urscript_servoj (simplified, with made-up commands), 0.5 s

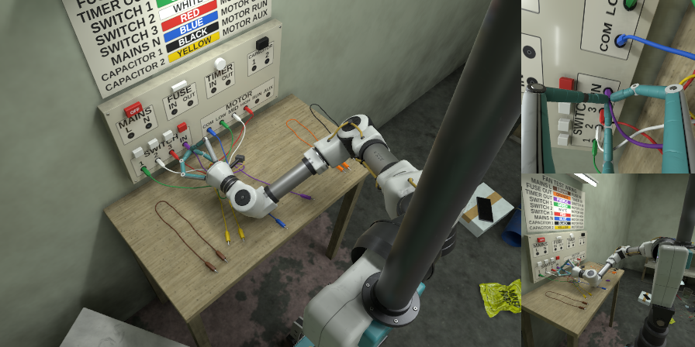R joints 72 36 -110 102 -33 -76 -45, 737 -75 107, 100 2 -4, -4 30 -95, 4, tips 0 -6 166, 9 6 167, -7 5 166. Torso joints 287. Base. Camera -17 295 1036, 44 -41 -80, -66 -75 1
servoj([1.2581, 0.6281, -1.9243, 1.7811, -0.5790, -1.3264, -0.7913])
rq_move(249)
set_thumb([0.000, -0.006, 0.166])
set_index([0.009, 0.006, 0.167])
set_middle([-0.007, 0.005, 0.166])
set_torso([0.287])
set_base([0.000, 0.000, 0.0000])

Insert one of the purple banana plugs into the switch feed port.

servoj([1.2579, 0.6186, -1.9188, 1.7510, -0.5745, -1.3134, -0.7838])
rq_move(255)
set_thumb([0.000, -0.002, 0.165])
set_index([0.002, 0.001, 0.164])
set_middle([-0.002, 0.001, 0.165])
